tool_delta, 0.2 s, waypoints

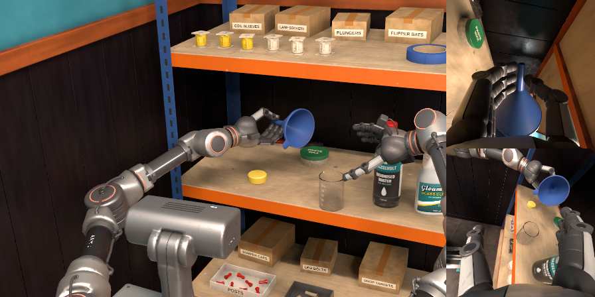R 306 621 1384, -74 38 55, 38 -43 81, 126, tips 0 -75 145, 23 74 147, 0 74 147, -23 74 147. L 124 637 1668, 81 0 59, -4 -100 6, 11, tips 0 15 145, 23 -14 147, 0 -14 147, -23 -15 147. Base. Camera 839, -2 39 92, 100 5 0

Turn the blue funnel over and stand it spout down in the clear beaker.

R502506505497505508500i500500500m500500500r500500500 L469494498503486472489t500490496i500505498m500505498r500507497 B500500500
